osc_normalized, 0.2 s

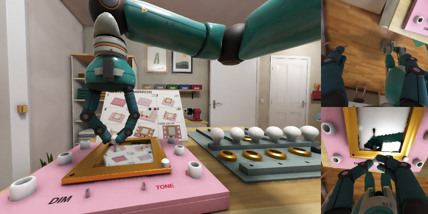R 416 -14 112, -1 -1 -100, -7 -100 1, 7, tips 0 -12 145, 12 11 146, -12 13 146. L 320 301 218, 0 0 -100, 0 -100 0, 126, tips 0 75 145, 12 -74 147, -12 -74 147. Base. Head -20 2. Camera 185 -31 173, 94 -34 -3, -34 -94 0

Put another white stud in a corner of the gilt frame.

[0.014, 0.248, -0.056, 0.001, 0.000, 0.096, 1.00, 0.000, 0.000, 0.000, 0.000, 0.000, 0.000, 0.000, 0.000, 0.000, 0.000, 0.000, 0.000, 0.000, 0.000, 0.000, -1.00, 0.000, 0.000, 0.000, 0.000, 0.000, 0.000, 0.000, 0.000, 0.000, 0.000, 0.000, 0.000, 0.000, 0.000]
